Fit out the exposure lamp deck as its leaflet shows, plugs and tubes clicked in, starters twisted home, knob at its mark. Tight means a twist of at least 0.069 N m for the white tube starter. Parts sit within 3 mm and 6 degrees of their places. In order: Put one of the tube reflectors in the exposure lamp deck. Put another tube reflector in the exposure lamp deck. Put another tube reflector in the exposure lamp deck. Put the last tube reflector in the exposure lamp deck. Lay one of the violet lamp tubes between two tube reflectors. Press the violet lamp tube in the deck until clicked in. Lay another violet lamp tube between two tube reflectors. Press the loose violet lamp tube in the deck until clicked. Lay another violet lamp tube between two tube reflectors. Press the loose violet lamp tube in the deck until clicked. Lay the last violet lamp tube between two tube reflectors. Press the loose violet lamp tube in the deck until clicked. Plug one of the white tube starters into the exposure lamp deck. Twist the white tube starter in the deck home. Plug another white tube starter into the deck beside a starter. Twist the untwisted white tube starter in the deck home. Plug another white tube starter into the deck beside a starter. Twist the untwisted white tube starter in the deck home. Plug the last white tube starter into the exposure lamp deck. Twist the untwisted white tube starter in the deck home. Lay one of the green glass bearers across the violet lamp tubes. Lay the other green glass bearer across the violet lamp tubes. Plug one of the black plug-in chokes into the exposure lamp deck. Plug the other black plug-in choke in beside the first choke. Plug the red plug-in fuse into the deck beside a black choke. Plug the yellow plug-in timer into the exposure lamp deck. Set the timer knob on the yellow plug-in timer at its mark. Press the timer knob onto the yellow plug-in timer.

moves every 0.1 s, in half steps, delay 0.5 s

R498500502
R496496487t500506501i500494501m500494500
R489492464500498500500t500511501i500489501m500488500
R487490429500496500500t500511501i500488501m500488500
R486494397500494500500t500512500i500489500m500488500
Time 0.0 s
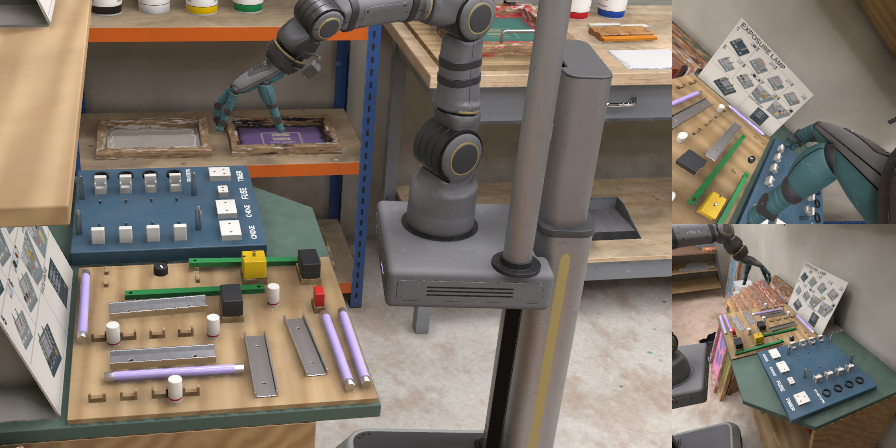C528 R477667647500600500400500496080t513490603i518589604m503590605e567628696

R498496368500492500500i500494500
R516500347500490500500t500513500i500492500
R543500341498488500500t500502500i500499500
R571500345498484500500t500503500i500499500m500498500
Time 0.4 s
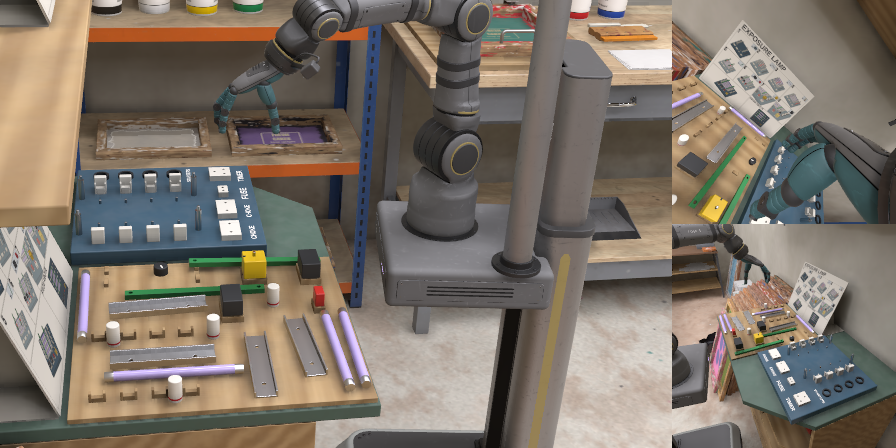C528 R476666642500600500400500495067t513499605i518578606m503579605e563628694

R595518369498482500500t501520496i500487498m500491498
R613544400498482500500t500501500i500498500m500497500
R607584438498486500500t501509499i500492499m500495500
R588622467500488500500t500490501i500505500m500502501
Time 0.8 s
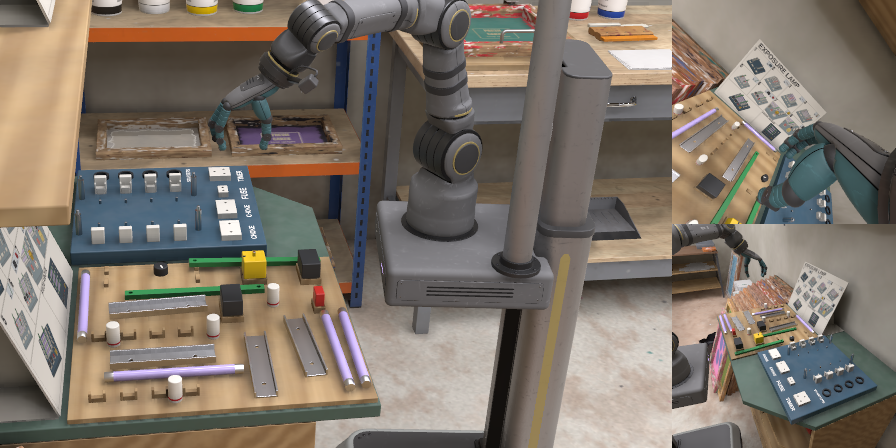C528 R476665622500600501400500491049t513510605i518570606m503572605e555629686

R563648487500490500500i500504500
R541662498500492500500
R526660504
R516650504498496500500
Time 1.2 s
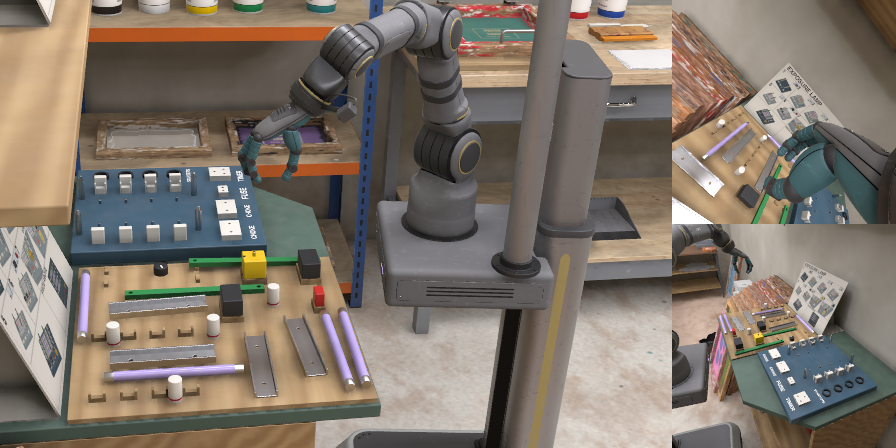C528 R491669601500600500402500482035t513518604i518564605m503567605e552632678

R510636504
R506622503
R504606503500498498500
R502592502
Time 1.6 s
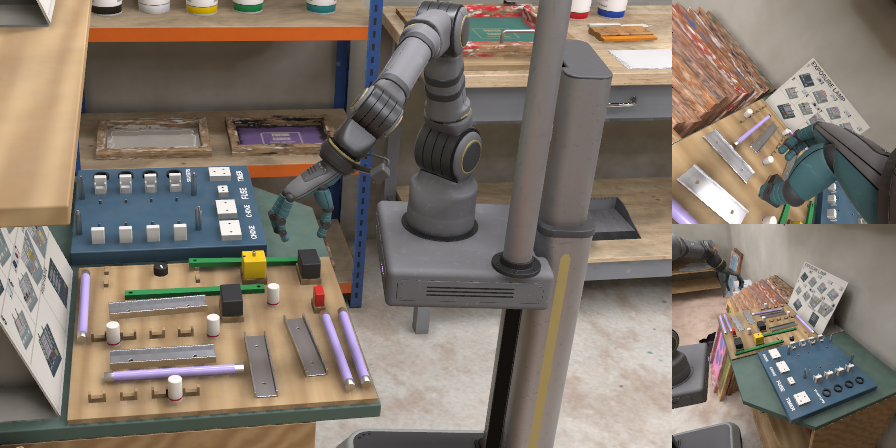C528 R502693598500600501403500477044t513511604i518568605m503568605e555631679

R500576502500498500500
R500560502
R500540502
R498522502
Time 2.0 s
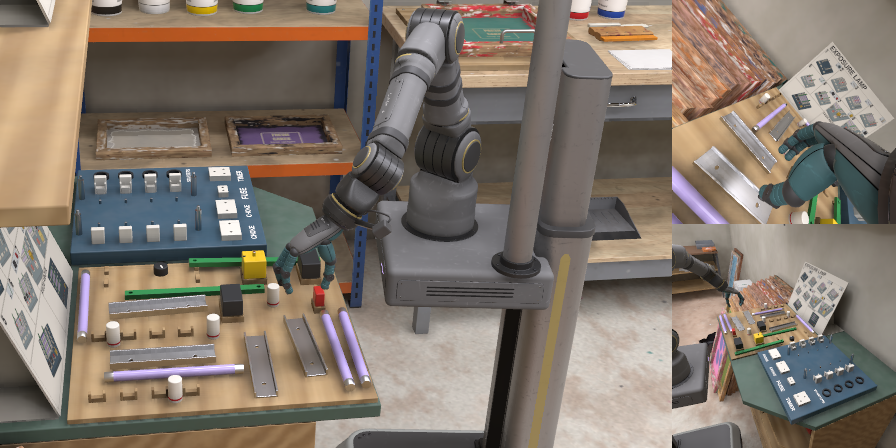C528 R504717598500600500403500475045t513510604i518568605m503568605e552634673

hold
hold
hold
hold
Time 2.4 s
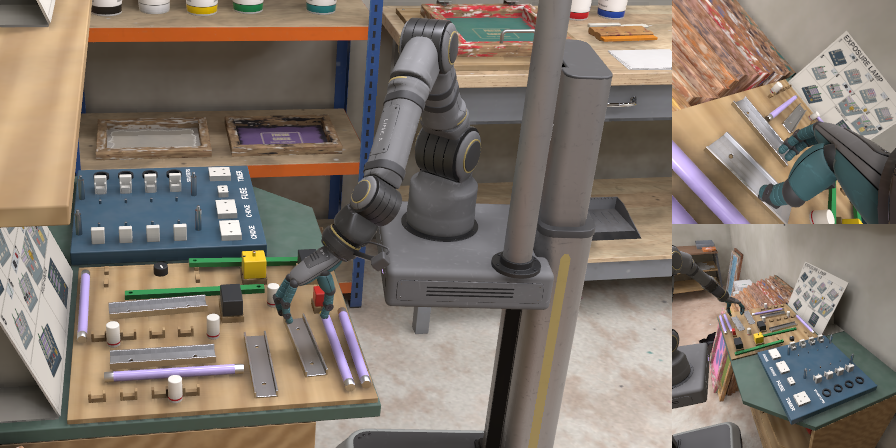C528 R504727598500600500403500475045t513510604i518568605m503568605e550636669

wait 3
R499498504
hold
R497498504
R497498504
hold
hold
R497514504
R497530506
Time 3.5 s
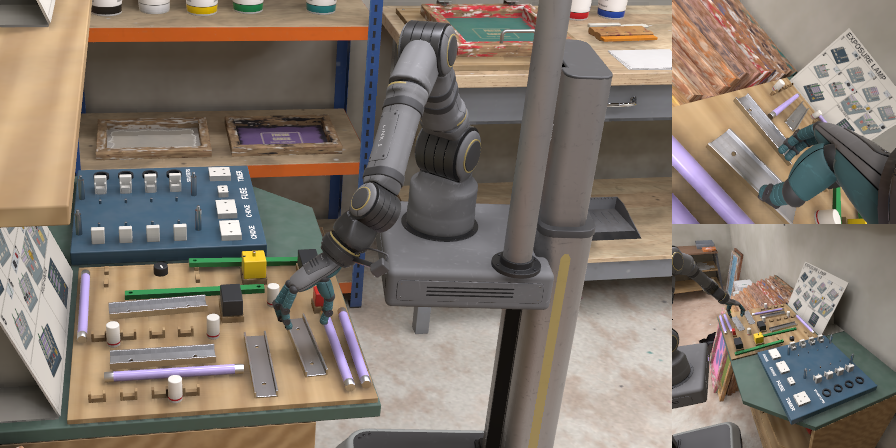C528 R504729598500600500403500475045t513510604i518568605m503568605e549636668

R497544506
R497546504
R500540502
R500530502
R500518502
hold
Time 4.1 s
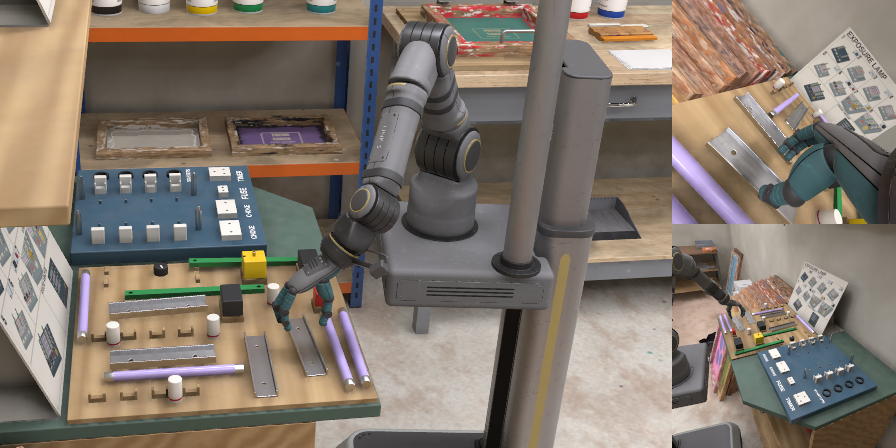C528 R503731599500600500403500475045t513510604i518568605m503568605e549637667

hold
hold
R500498502500498500500
hold
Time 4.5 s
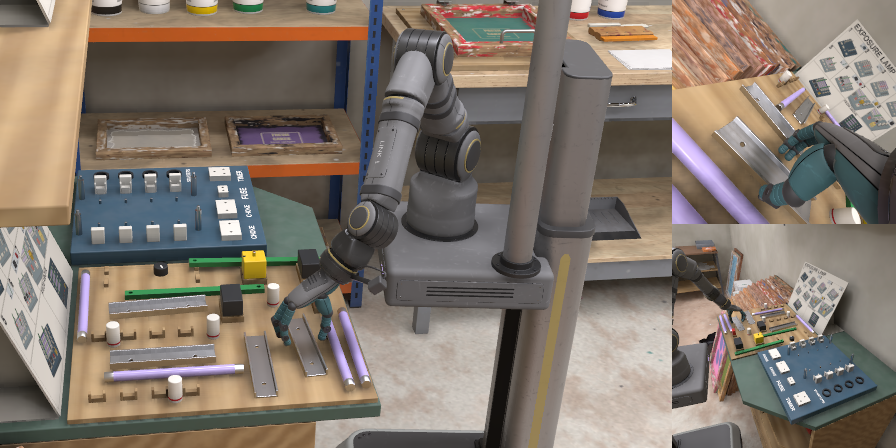C528 R503738599500600500403500475045t513510604i518568605m503568605e547639664

hold
R498500502t500506500i500494500m500494500
R498502502i500489500m500489500
Ri500493500m500495500
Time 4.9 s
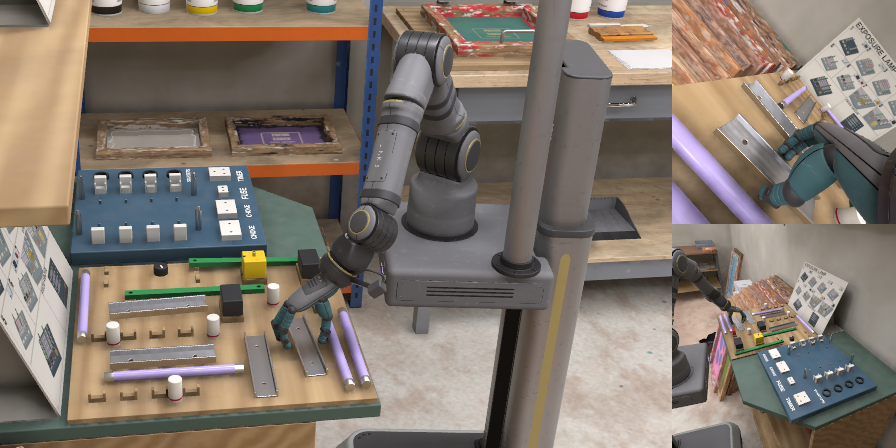C528 R503739599500600500403500475045t513510604i518568605m503568605e547639664

Rt500504500i500495500m500495500
Ri500499500m500499500
R500496502t500508499i500496499m500497499
R500478502t501514497i500493498m500496498
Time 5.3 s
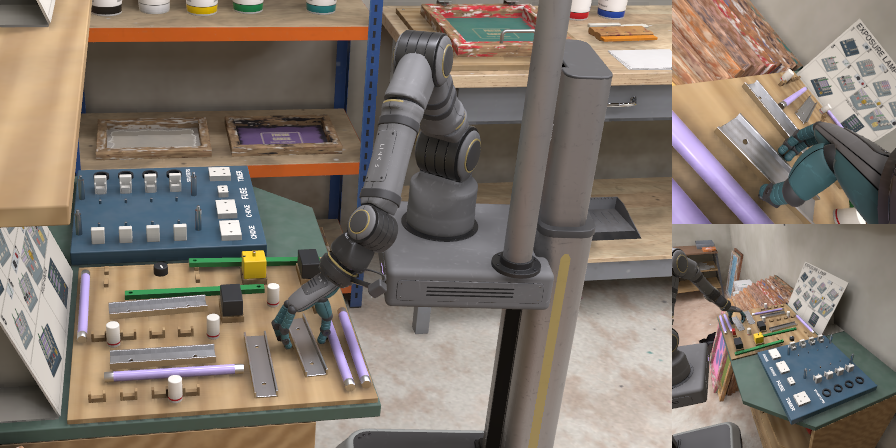C528 R503739599500600500403500474036t513514605i518563605m503563605e547639664

R497456504i500492498
R493424507t501514497i499491498m500494498
R482402513500502500500m500494499
R453392529500504500500
R423400553
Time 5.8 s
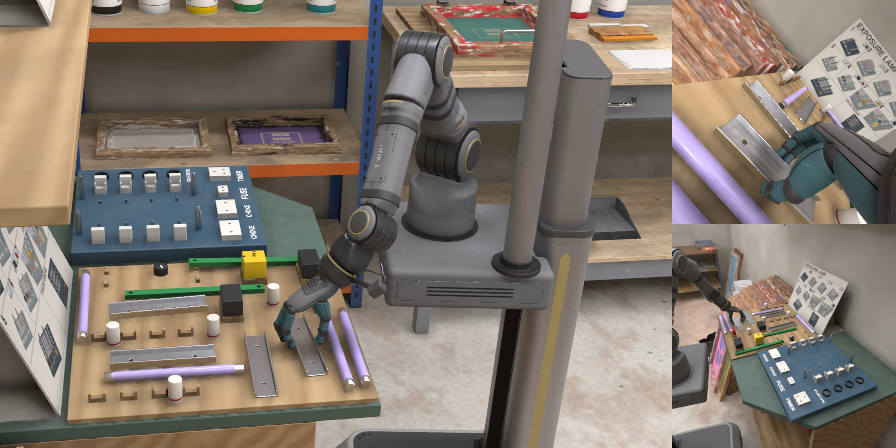C528 R503739599500600500403500474033t513515605i518560605m503561606e547639664

R394428581500506498500
R380460605500506500500
R376484622500508500500
R378496635500508500500
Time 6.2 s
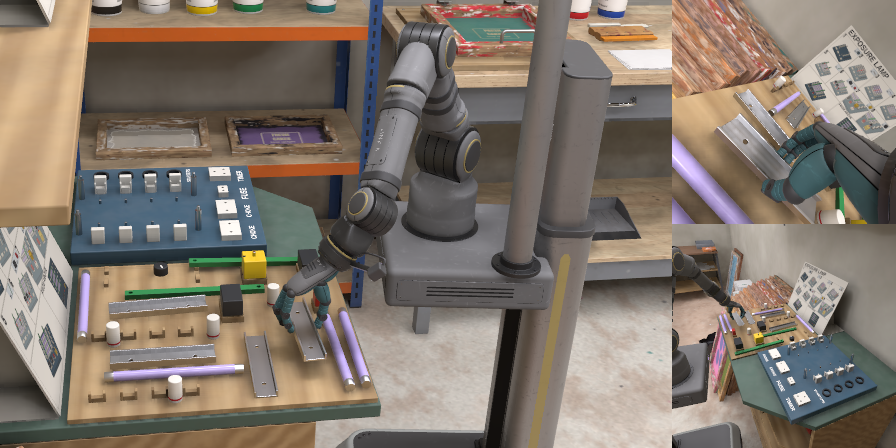C528 R502729599500600500403500474031t513516604i517560605m503560605e549636669

R385498642500508500500
R394500649500508500500
R403498655500508502500
R412498660500508502500
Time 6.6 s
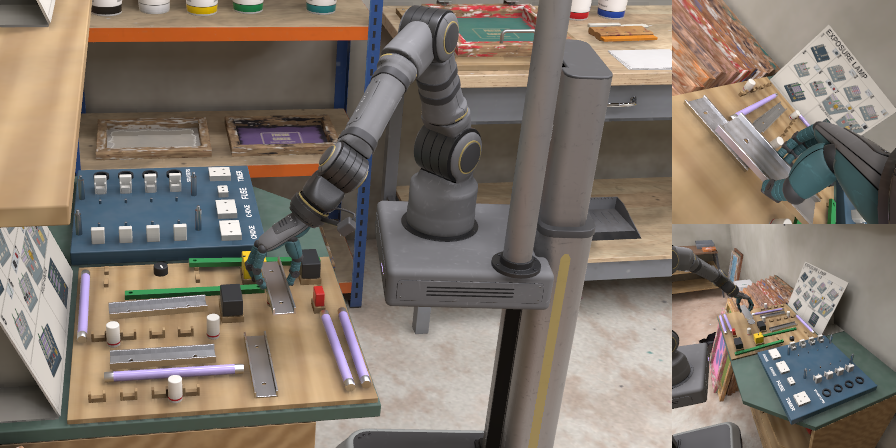C528 R486716612500600500403500477031t513516604i517560605m503560605e549632679

R422498664500508502500
R431500669
R441500673502506500500
R451498674502506500500
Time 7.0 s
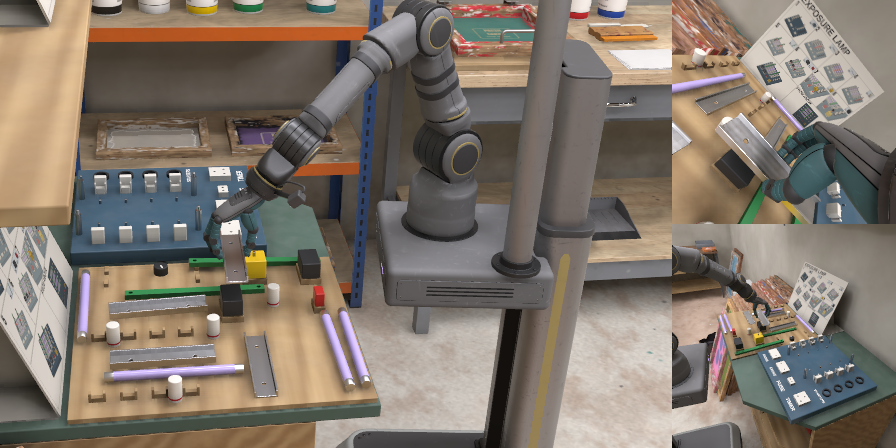C528 R469716632501600500402501481031t513516604i517560605m503560605e547632684

R460498678502508500500t499514497i500491498
R470498680500508500500
R480498679500508500500
R491500677500506500500
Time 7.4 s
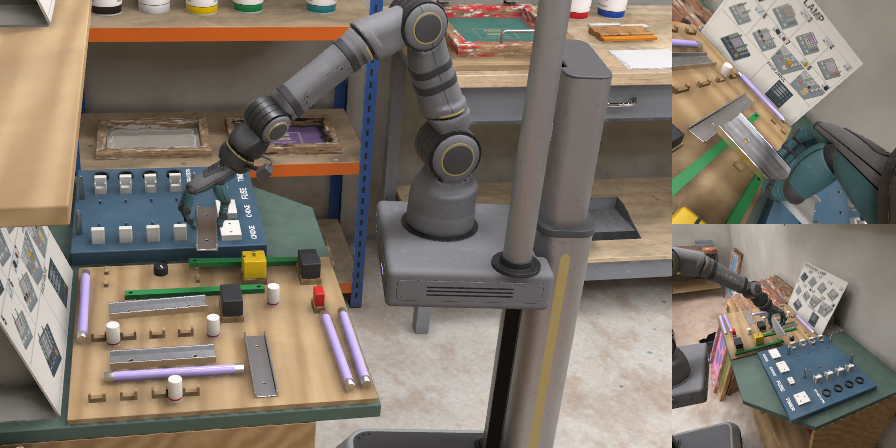C528 R456716658500600500401500485031t513516604i517560605m503560605e545631690

R501500666500506500500
R508498655502506500500
R515498636502506500500
R520498620
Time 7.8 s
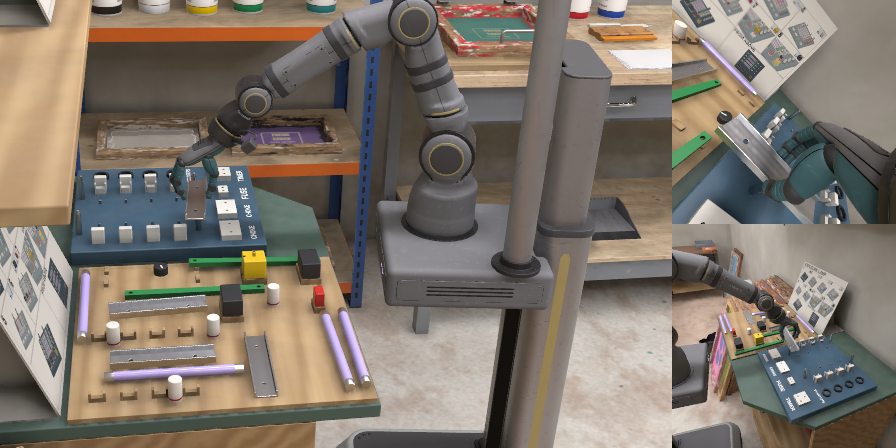C528 R448716689500600500400500490031t512516604i517560605m503560606e543632701

R524500603500504500500
R523500587
R517500557
R510500530500502500500t502514497
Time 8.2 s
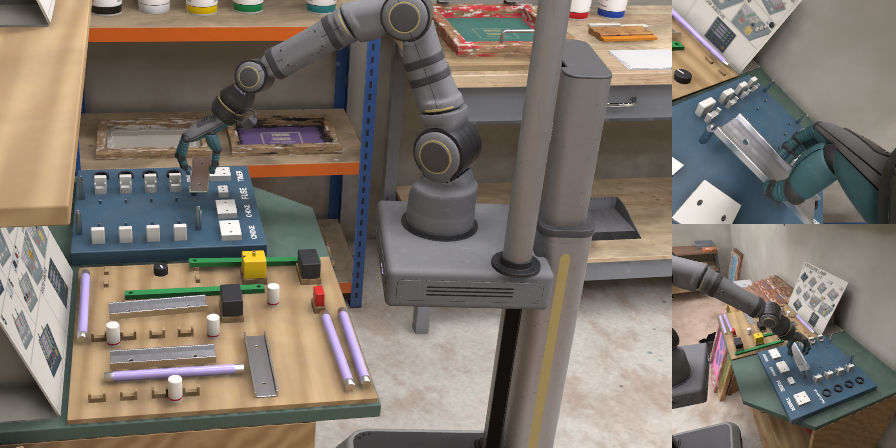C528 R448716713500600500400500493031t512516604i517560605m503560606e543633708

hold
hold
hold
hold
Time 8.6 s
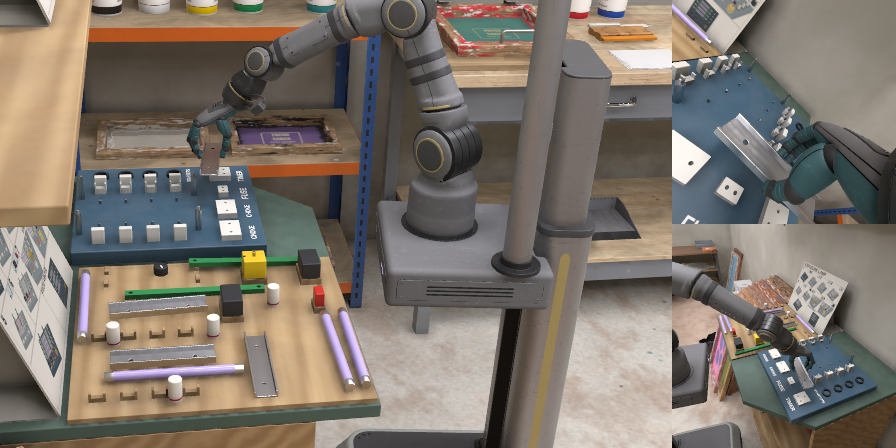C528 R452716731500600500400500495031t512516604i517560605m503560606e544634713

hold
hold
hold
R500500498
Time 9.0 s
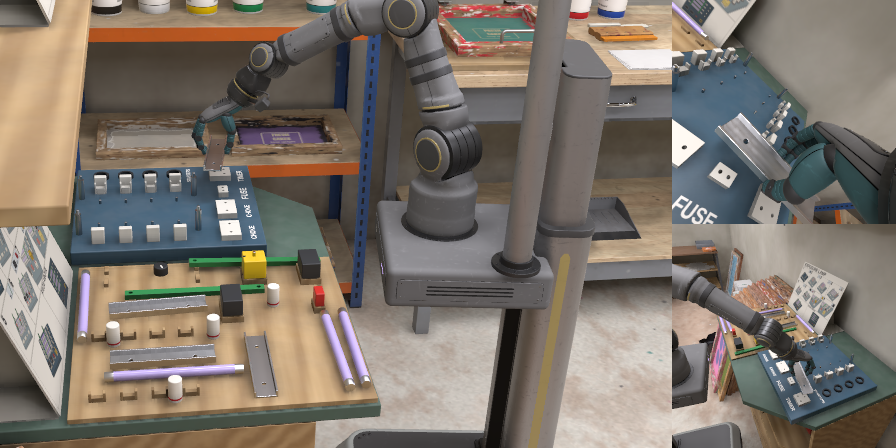C528 R453716735500600500400500496031t513516604i517560605m503560606e545634715

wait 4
B503503505
B512511519
B522521536
B528527547
B527526545
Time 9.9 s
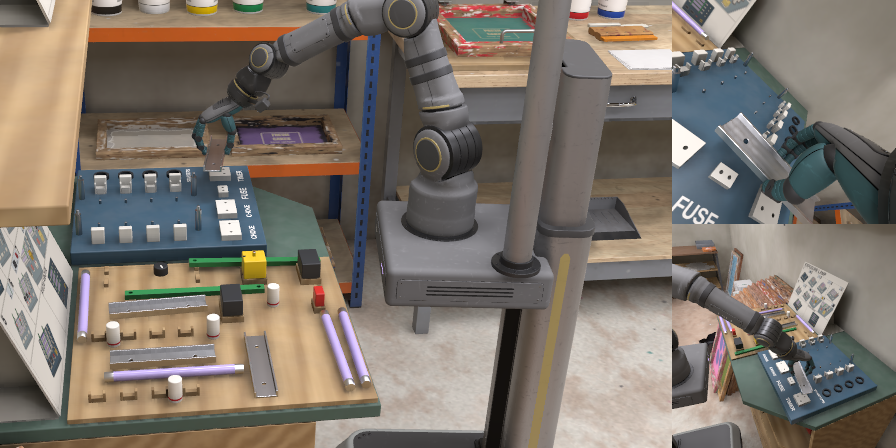C528 R453716734500600500400500496031t513516604i517560605m503560606e545634714

B519518531
hold
hold
R502498507
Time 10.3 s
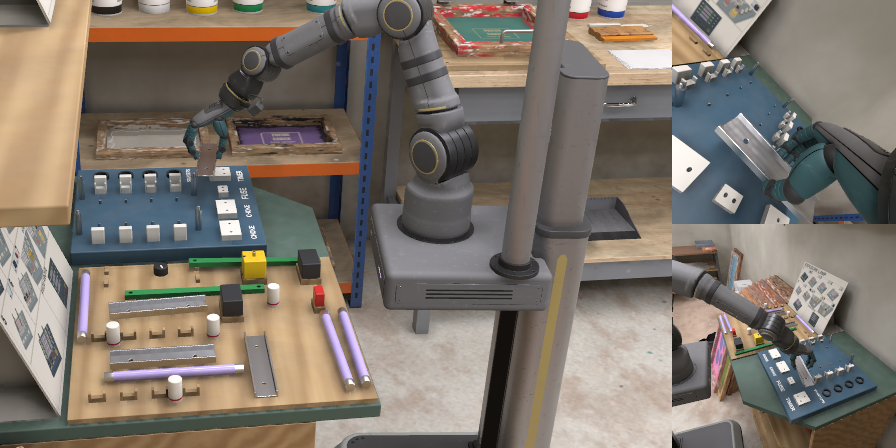C528 R447716724500600500400500491031t513516604i517560605m503560606e540634708

Rt500514497
hold
hold
hold
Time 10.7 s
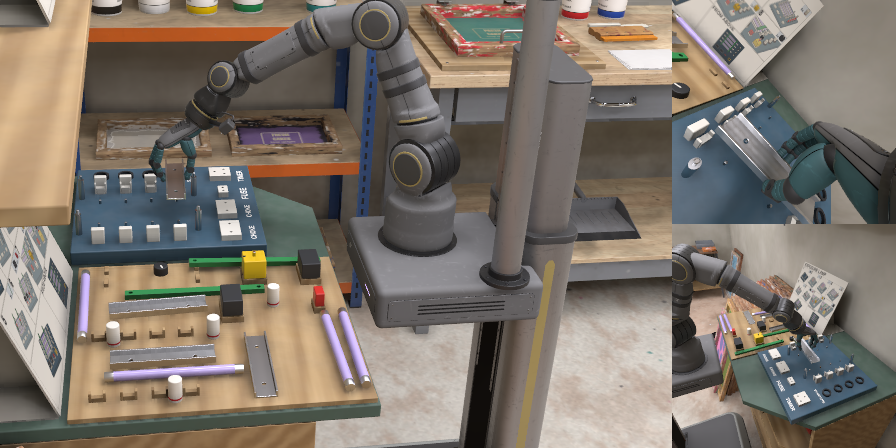C528 R437716702500600500402500482031t513516604i517560605m503560606e531634696

R499520498
R497538495
R498554493
R497554495
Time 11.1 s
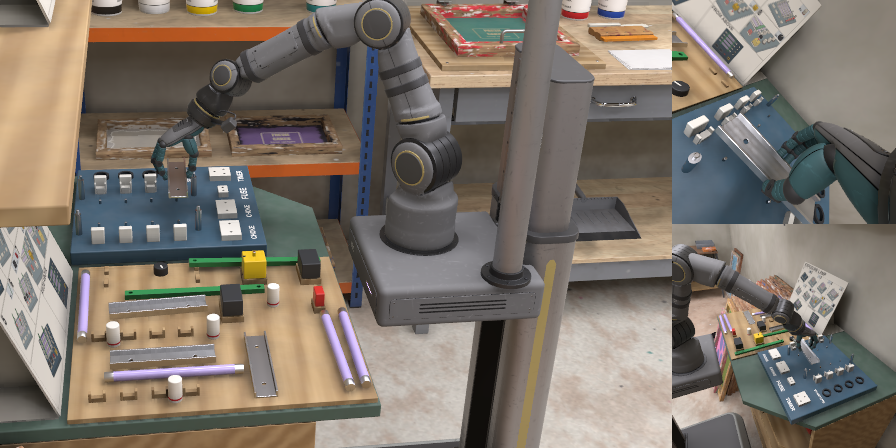C528 R437716703500600500402500482031t513516604i517560605m503560606e531634697

R499548498
R500538500
R500524500
hold
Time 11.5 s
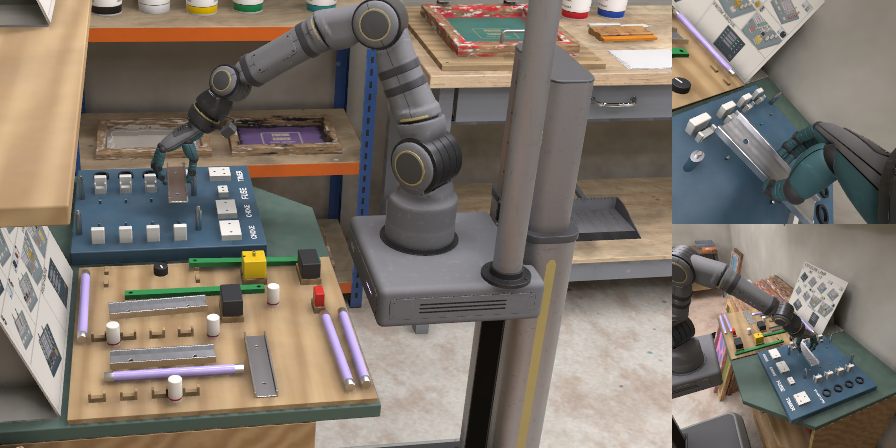C528 R437721703500600500402500482031t513516604i517560605m503560606e529635698

hold
hold
R499500502
hold
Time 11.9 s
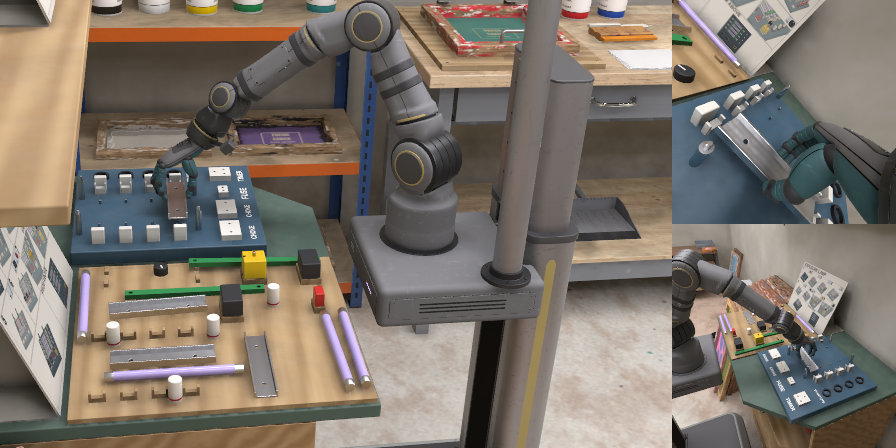C528 R437727702500600500402500482031t513516604i517560605m503560606e527637700

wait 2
R501512504502498501500
R502526507501496502500
R502534507
R501530504501498502500
hold
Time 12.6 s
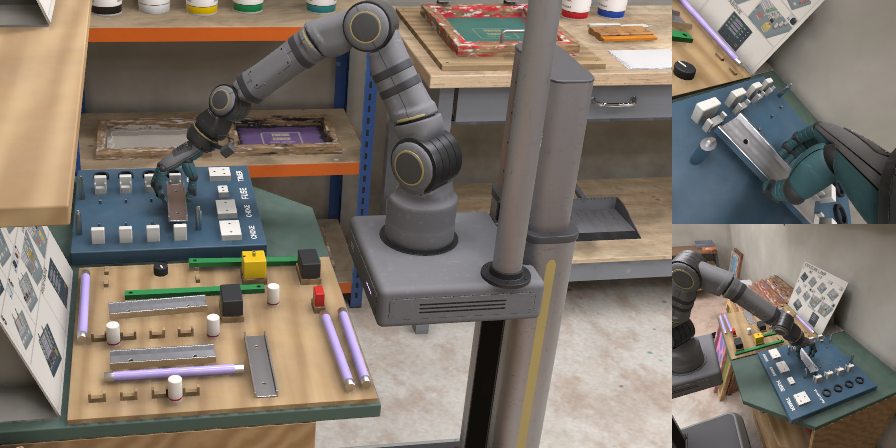C528 R437728702500600500402500482031t513516604i517560605m503560606e526637701

hold
R500504500
hold
hold
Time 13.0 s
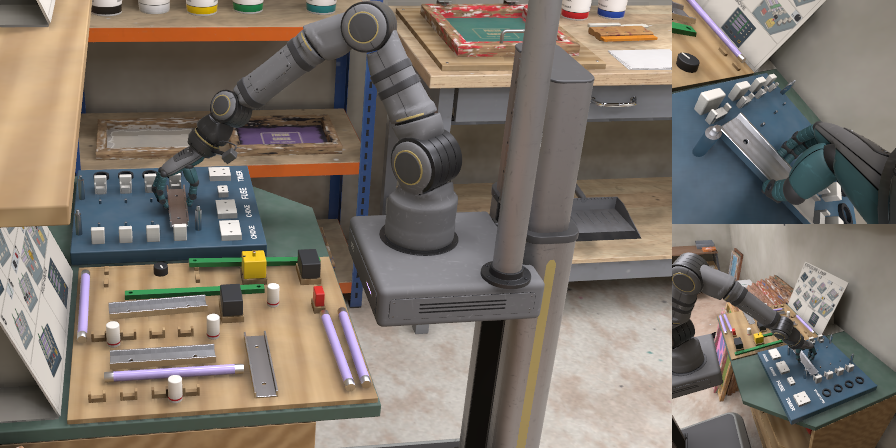C528 R437732703499600501402499481031t513516604i517560605m503560606e526639703

hold
Rt500507499i500495499m500497499
R498502499t500499500i500499500m500499500
Ri500501500m500501500
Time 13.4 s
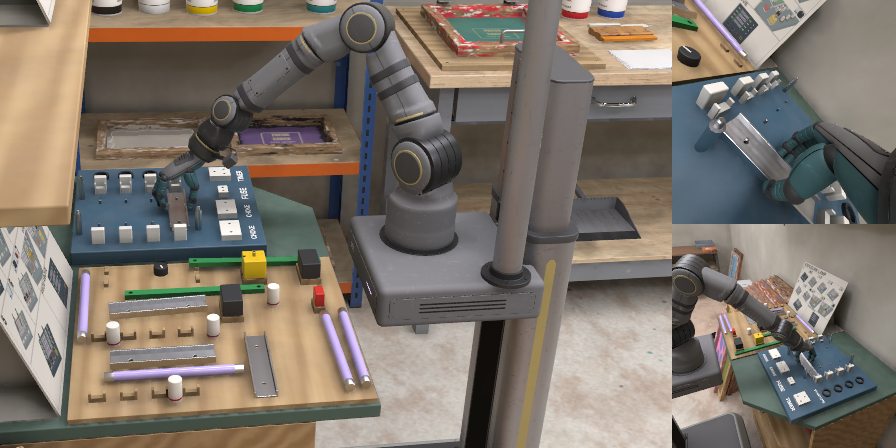C528 R437734703498600501402499481031t513516604i517560605m503560606e525640704

R498496499t500499500i500502500m500502500
R497472497t500499500i500503500m500503500
R497446491t500498500i500503500m500503500
R493428460t500495500i500505500m500507500
R494428423t500496500i500505500m500505500
R495446379
R498470349
R507488333499502498500
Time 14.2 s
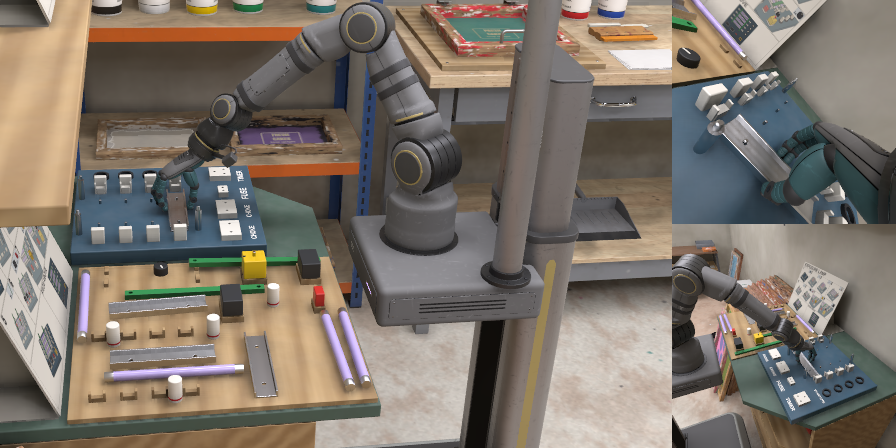C528 R437732703499600501402499481036t513514604i517563605m503563606e525639704

R515496327
R526498324
R535498324
R545498325
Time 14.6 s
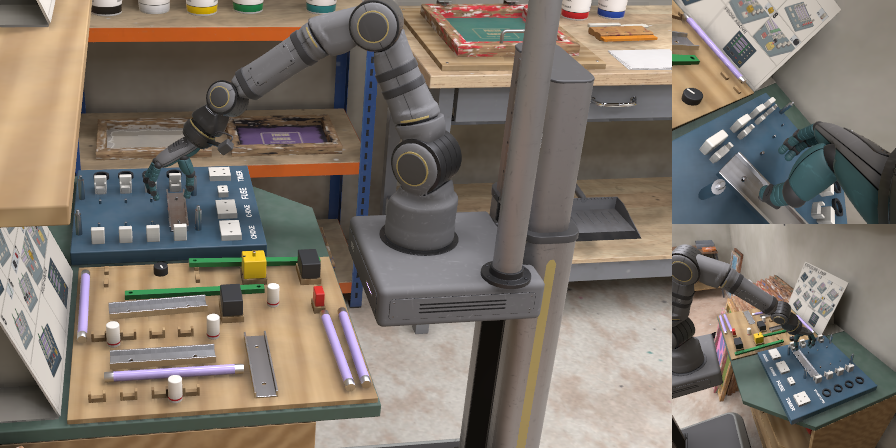C528 R436721687499600501402499481045t512510604i517568605m503568606e529634691

R554498328
R566498332
R574498334
R583500339
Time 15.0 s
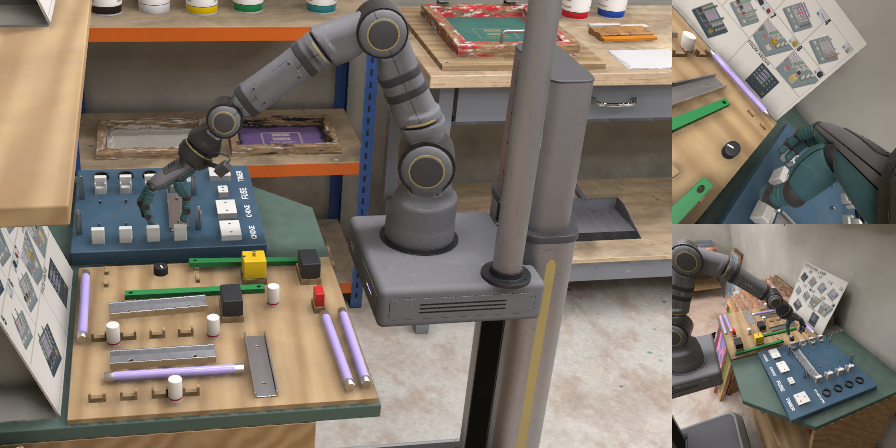C528 R439721663500600501402500481045t512510604i517568605m503568606e530633682

R589498345498502499500
R597500354
R600500365
R599500380
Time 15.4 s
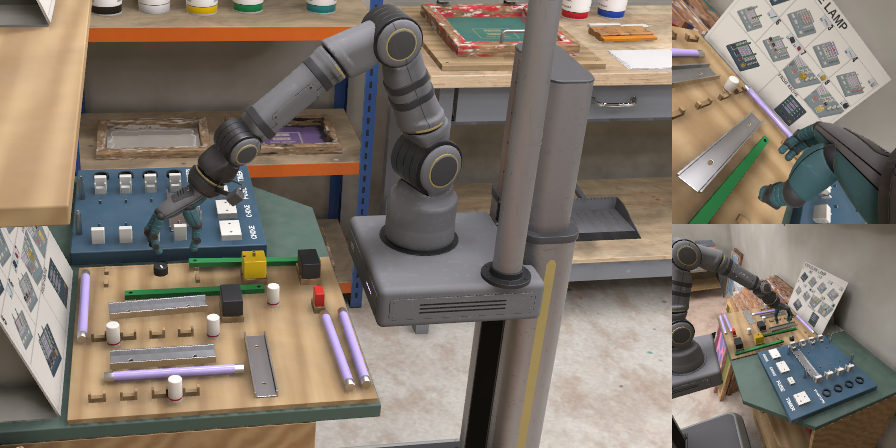C528 R448721636500600501402500481045t512510604i517568605m503568606e534632670

R597500396
R590502410
R582508424498500499500
R565522445
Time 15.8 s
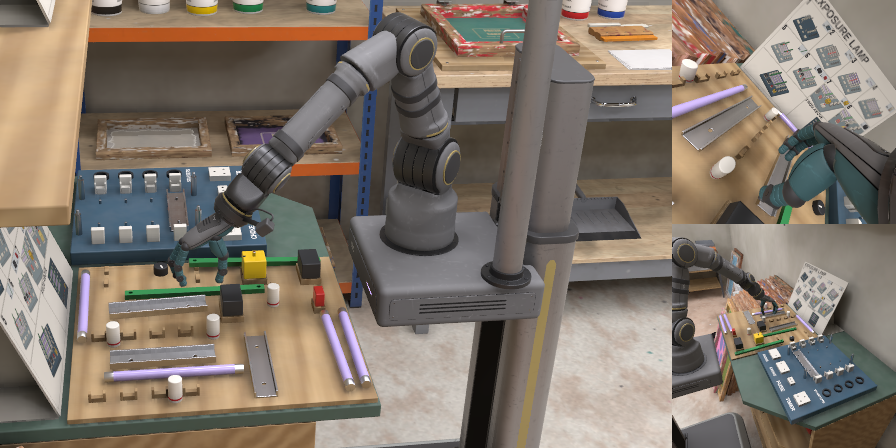C528 R462721611500600501402500482045t512510604i517568605m503568606e539633661

R547536462
R527542479
R513542491
R504528499
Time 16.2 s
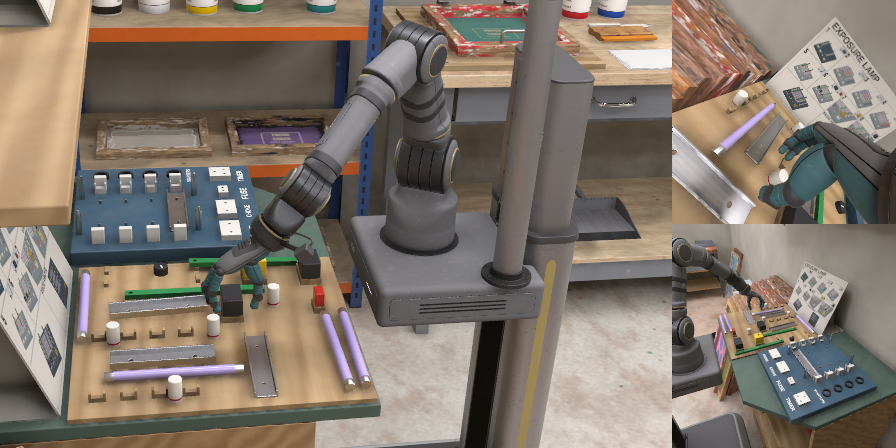C528 R479721592500600501402500482045t512510604i517568605m503568606e544635654

hold
hold
hold
hold
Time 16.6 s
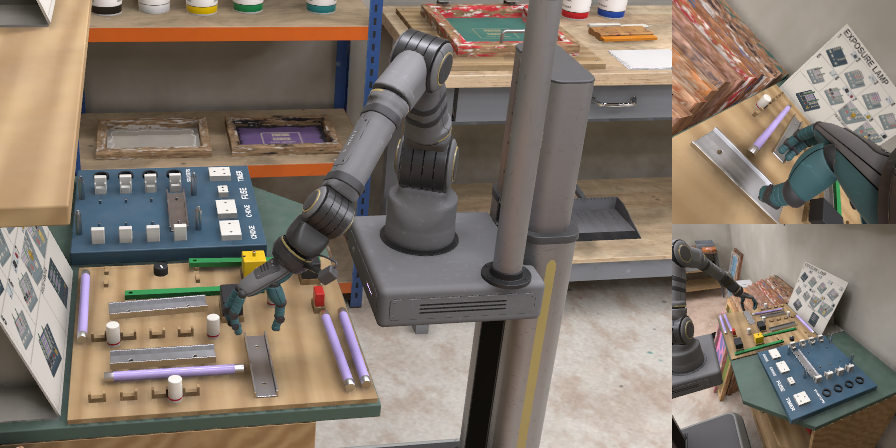C528 R485727587500600500402500482045t512510604i517568605m503568606e545636651

hold
hold
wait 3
R497498503
hold
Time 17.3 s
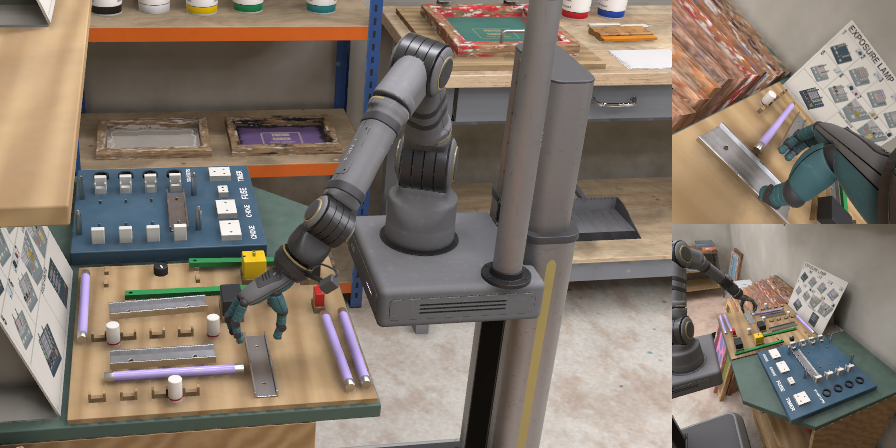C528 R485729587500600500402500482045t512510604i517568605m503568606e545637649

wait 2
R501516502
R501530502
R501544502
R501544502
R499538502
R499528502
R499518502
hold
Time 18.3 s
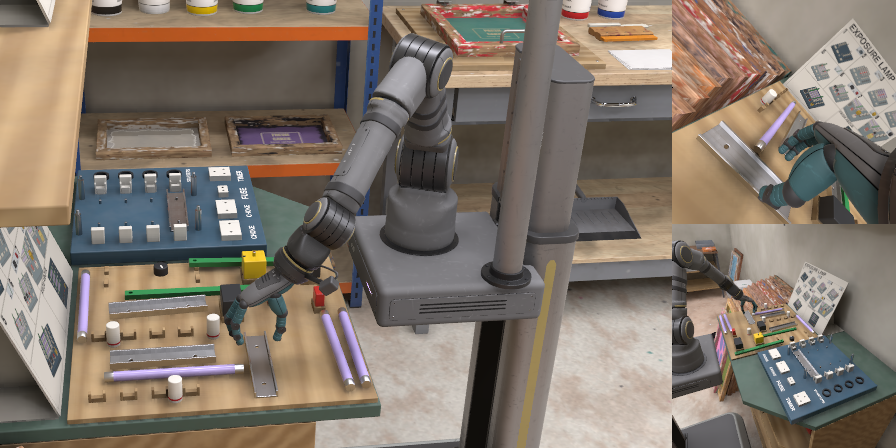C528 R485731587500600500402500482045t512510604i517568605m503568606e545638648

hold
hold
hold
Rt500507500i500494500m500494499
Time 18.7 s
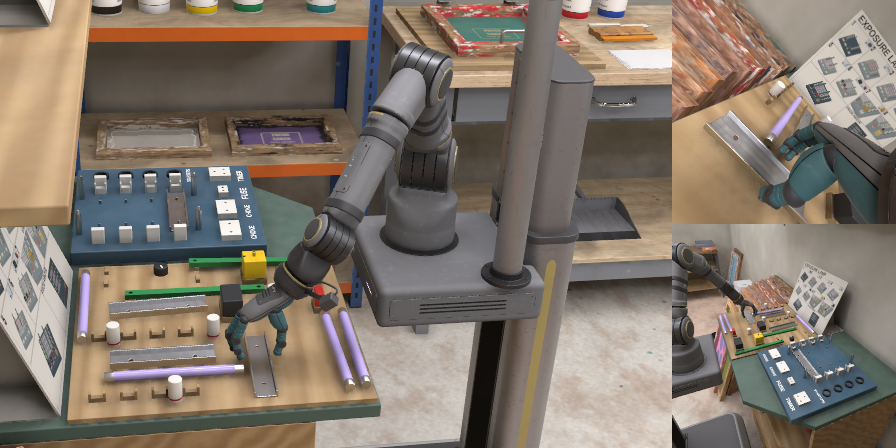C528 R486738587500600500402500482045t512510604i517568605m503568606e545640644

R498502501t500511500i500489500
Rt500506500i500493500m500494500
Rt500504500i500495500m500495500
R499500502t500499500i500501500m500495500
R499496502t501503500i500498500m501500500
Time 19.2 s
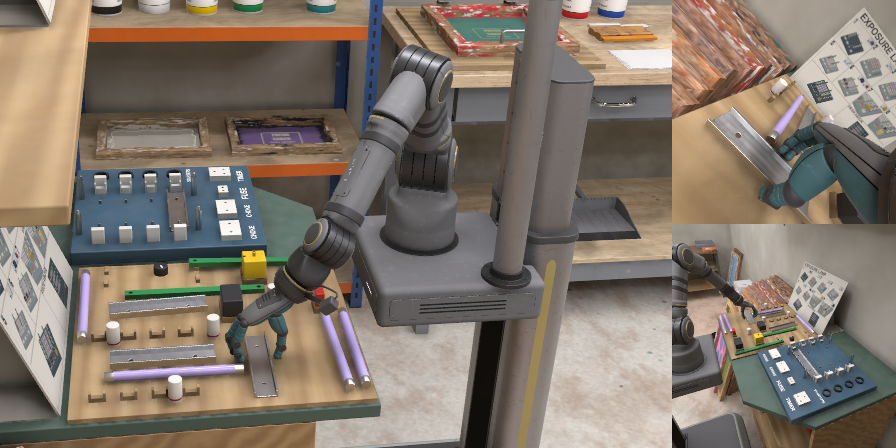C528 R486739587500600500402500482043t512511604i517567605m503567606e545641643

R499480502t501509498i500495499m500499499
R497458503t501515497i500491498m500498499
R491428510i500491498m500496499
R479408521t501514497i500490498m500495499
R455404545
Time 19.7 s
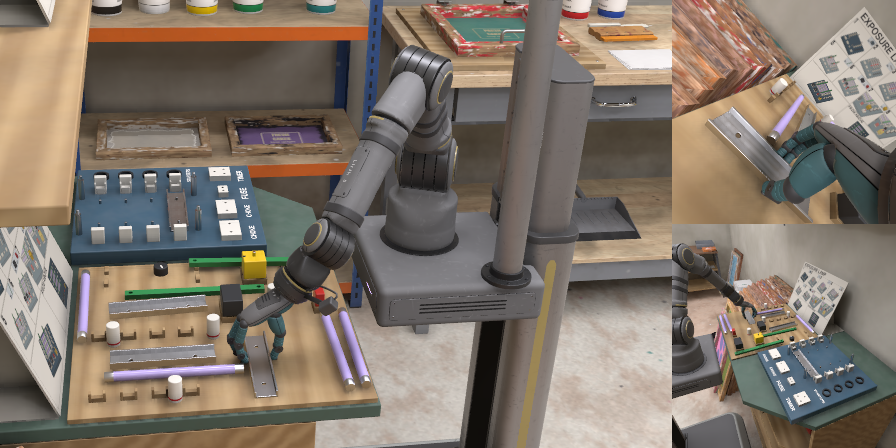C528 R486739587500600500402500482033t512515605i518561606m503561605e545641643

R428414572
R403440600
R390468619
R387488631
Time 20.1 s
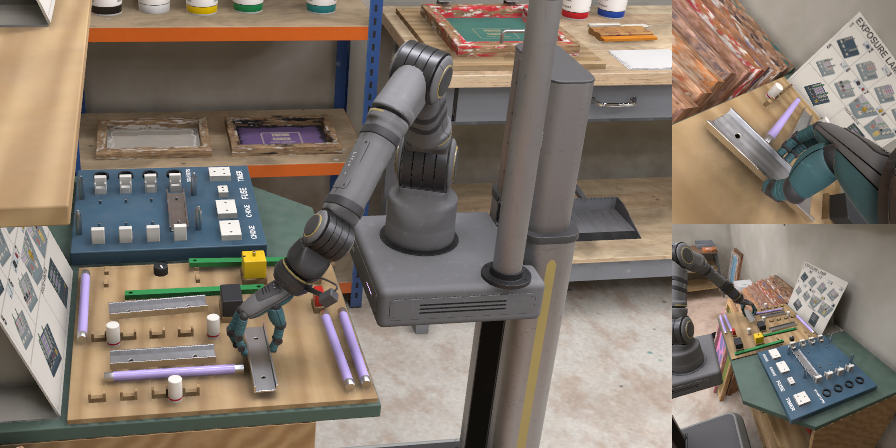C528 R485734587500600500402500482031t513517604i518561605m503562605e545639646

R389496638
R396498644
R400498649
R405500653
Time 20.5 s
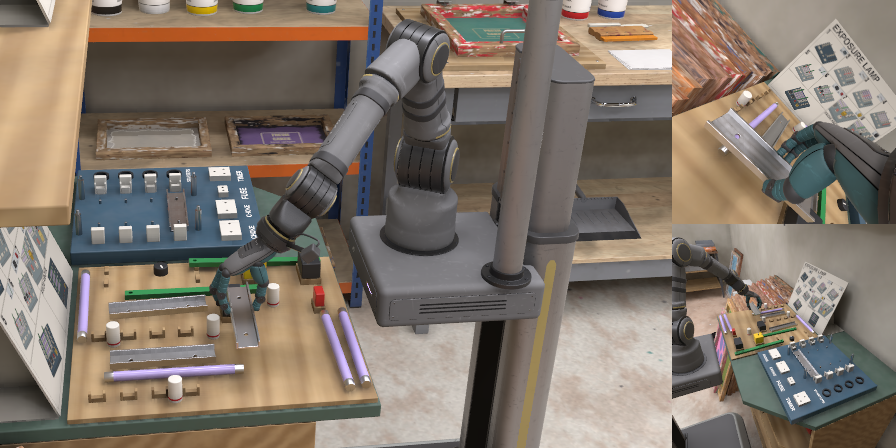C528 R476720597500600500402500482031t513517604i518561605m503561605e543633657

R411500655
R418498659
R423498663
R429498664
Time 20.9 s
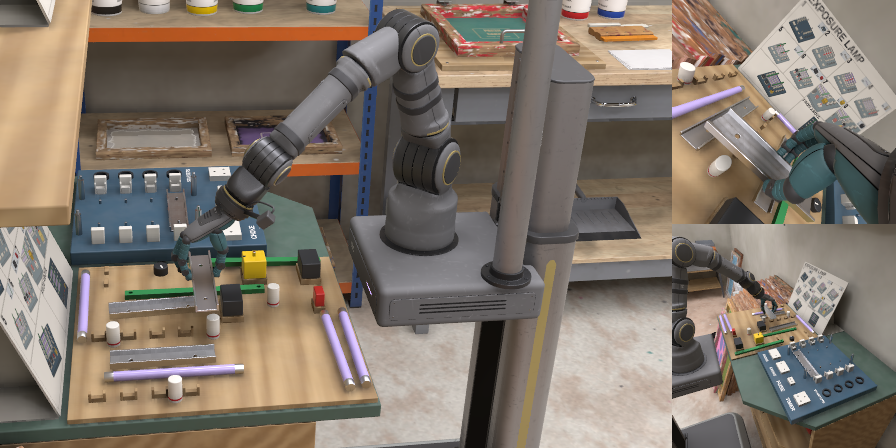C528 R458719618500600500402500482031t513517604i518561605m503561605e539632664

R437498667
R443500667
R450498663
R458498652
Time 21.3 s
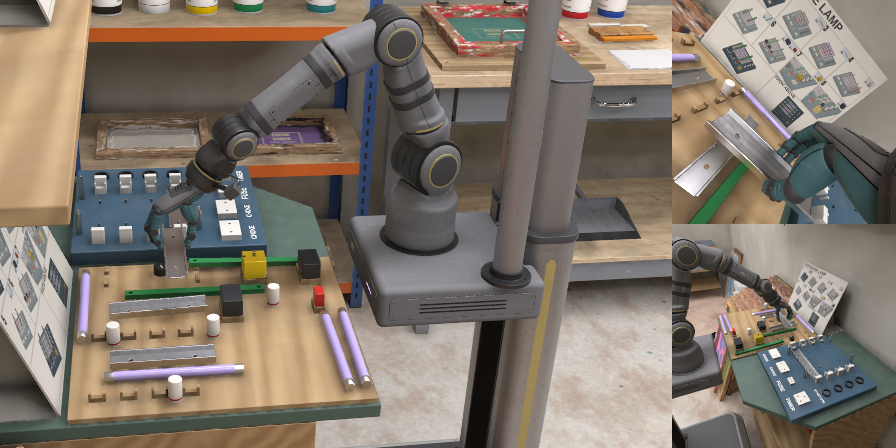C528 R444719642500600500402500482031t513517604i518561605m503561605e533632671

R466500640
R472504625
R479510609
R484524585
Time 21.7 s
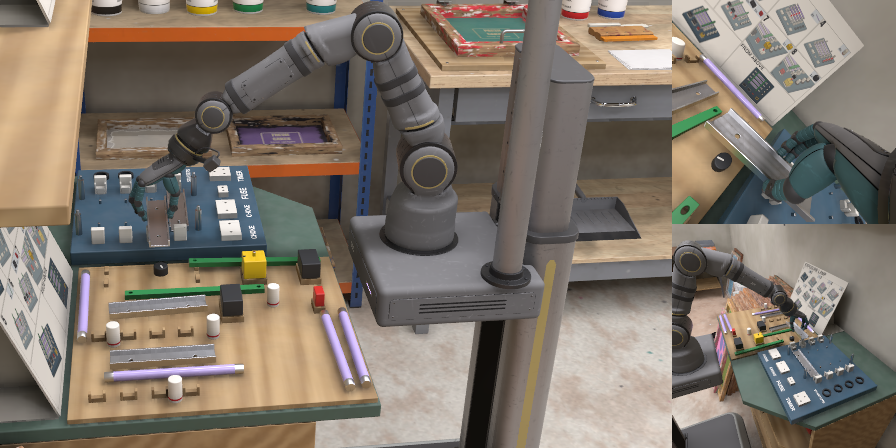C528 R433719668500600500402500482031t513517604i518561605m503561605e527634681

R490536560
R493542536
R497540518
R498528506
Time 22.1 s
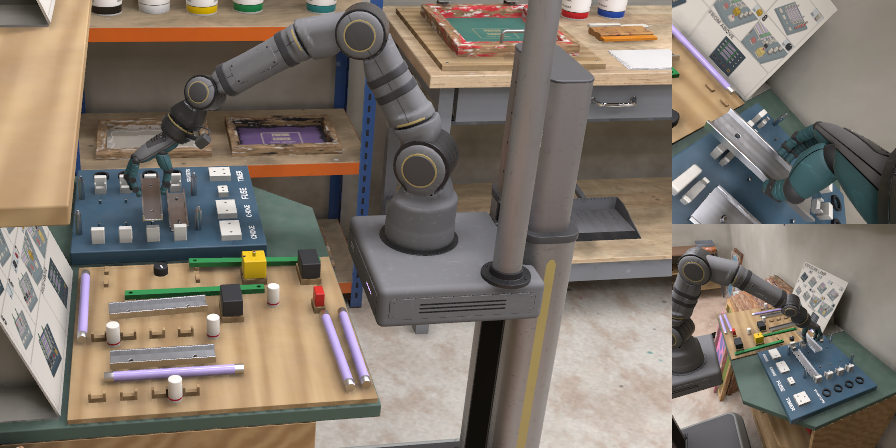C528 R427719691500600500402500482031t513517604i518561605m503561605e522638692

hold
hold
hold
hold
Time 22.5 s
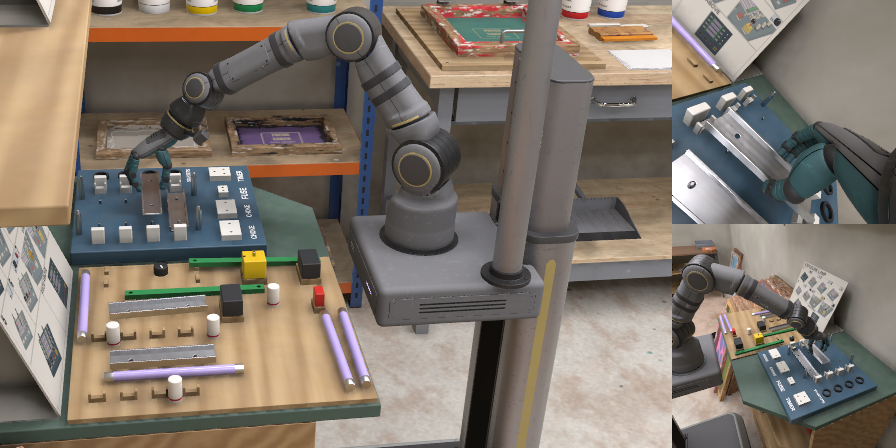C528 R425723703500600500402500482031t513517604i518561605m503561605e519641698

hold
hold
hold
hold
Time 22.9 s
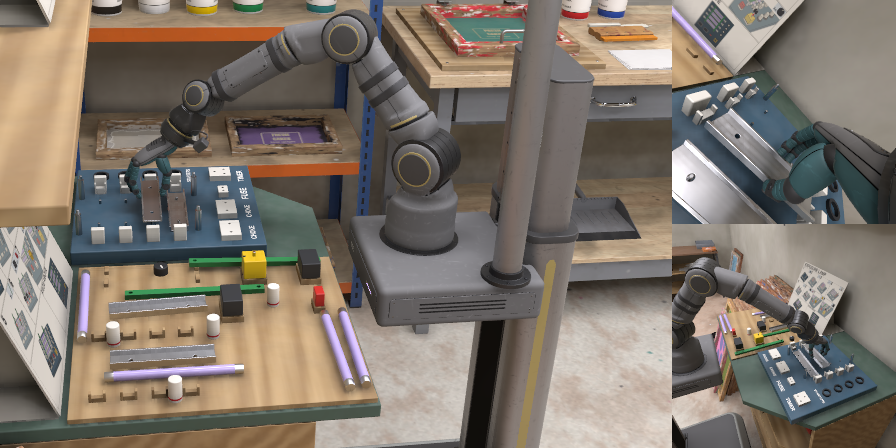C528 R424727704500600500402500482031t513517604i518561605m503561605e517643699

R502500499
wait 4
R499516502494500500500
R501532502490502499500
R501540504
R501536502
R500522500498500501500
hold
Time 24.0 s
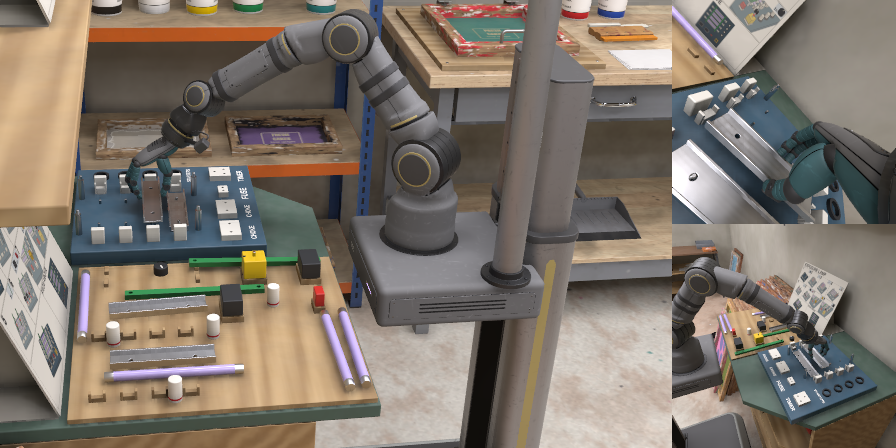C528 R425727704500600500402500482031t513517604i518561605m503561605e517643699

hold
hold
hold
R500490500
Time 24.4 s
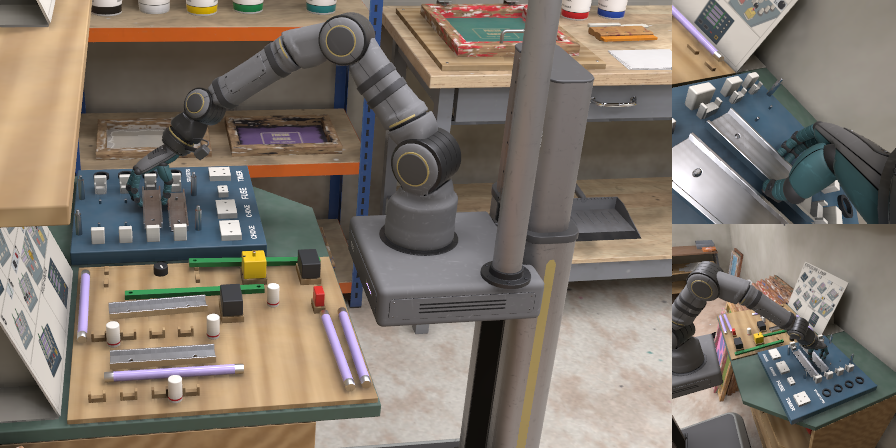C528 R425733704500600496401499483031t513517604i518561605m503562605e516645703

R500480500
R500474500502500501500
R500476500504500501500
R498486501504500501500
hold
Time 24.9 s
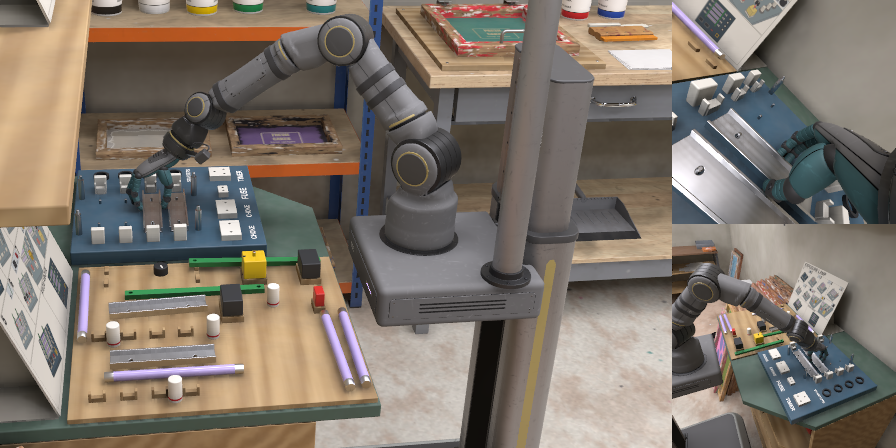C528 R425734704500600495401499483031t513517604i518561605m503562605e516645703

hold
R500498500
hold
hold
